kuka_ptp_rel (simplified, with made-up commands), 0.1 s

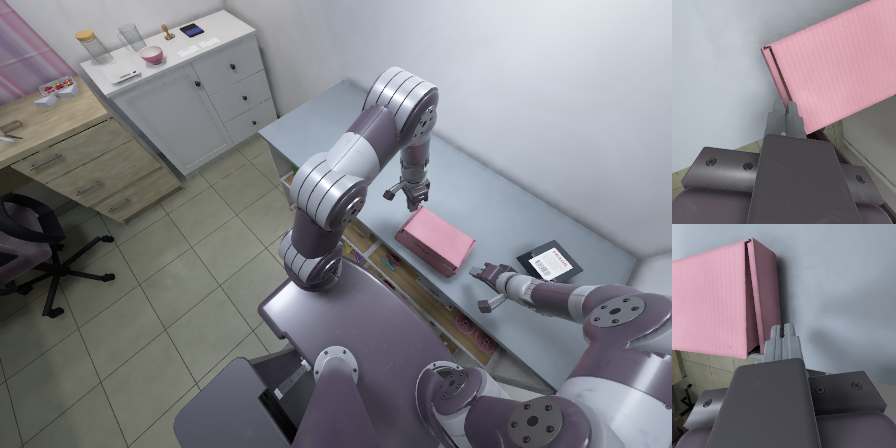R joints 7 0 77 80 75 24 -84, 426 -145 87, 31 35 -88, 16 -93 -32, 4. L joints 1 21 35 95 35 26 -60, 454 137 131, 11 -25 -96, -48 -86 17, 5. Torso joints 737. Base. Camera -13 44 792, 32 31 -89, 70 -71 0

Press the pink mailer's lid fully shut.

R: PTP_REL {A1 -0.78, A2 2.02, A3 2.83, A4 -2.77, A5 10.20, A6 0.63, A7 -10.15}
R: GRIP(6.9)
L: PTP_REL {A1 1.78, A2 -2.53, A3 5.22, A4 0.94, A5 18.77, A6 -1.83, A7 -16.00}
L: GRIP(7.3)
SET_torso({t1 -0.9})
